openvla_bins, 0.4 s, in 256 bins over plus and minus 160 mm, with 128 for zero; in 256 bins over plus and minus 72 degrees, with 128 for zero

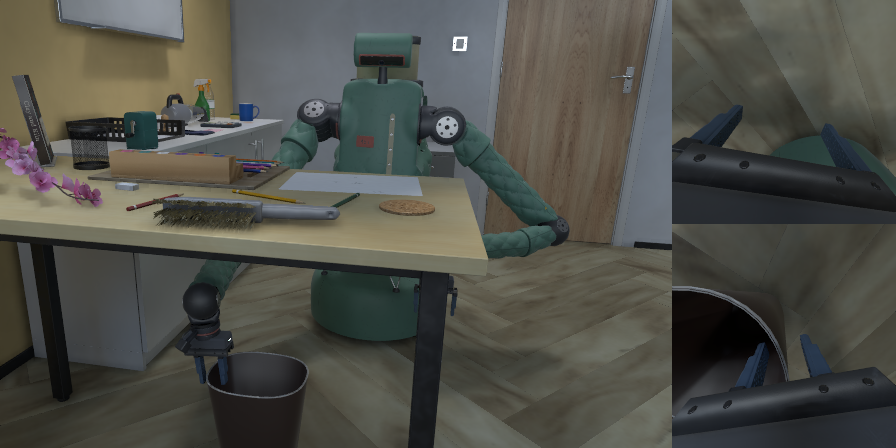R -305 384 1254, 7 96 25, -98 2 20, 45. L 330 290 1695, -2 96 28, -98 -7 16, 110. Base. Camera 958, 2 -96 -27

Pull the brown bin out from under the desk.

128 128 128 128 128 128 0 128 128 128 128 128 128 255 128 128 128
